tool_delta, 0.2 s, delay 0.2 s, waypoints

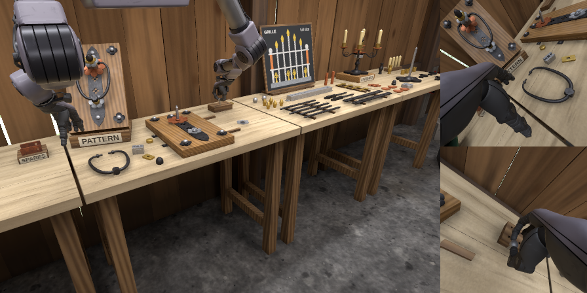R -14 428 1471, -4 100 5, -49 -6 87, 5, tips 13 32 108, 22 58 110, 5 45 63, -12 42 56, -28 39 52. L -494 349 849, 0 100 0, 6 0 -100, 96, tips 15 12 123, 26 -105 124, 5 -106 125, -16 -106 122, -40 -102 103. Base. Camera 1323, -1 43 90, 100 3 0

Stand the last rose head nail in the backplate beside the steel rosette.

R564423491500503463495t505515493i499485491m500500500r500500500l500500500 L500500499500500499500 B500500500
